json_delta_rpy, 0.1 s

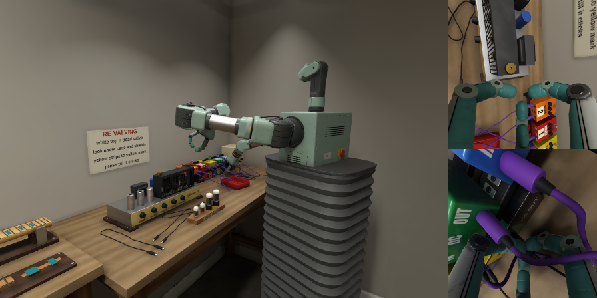R 770 -83 24, 53 21 -82, -77 -31 -57, 1, tips 0 -2 128, 8 8 132, -9 7 133. L 510 314 262, 37 45 -82, 52 63 58, 19, tips 0 18 132, 16 -9 132, -15 -9 132. Base. Camera -562 928 482, 79 -59 -17, -60 -80 1

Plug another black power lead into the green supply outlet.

{"right": {"position": {"x": -1.5, "y": -0.5, "z": -0.3}, "grip": 0.05}, "left": {"position": {"x": 0.1, "y": 0.3, "z": -0.1}}}
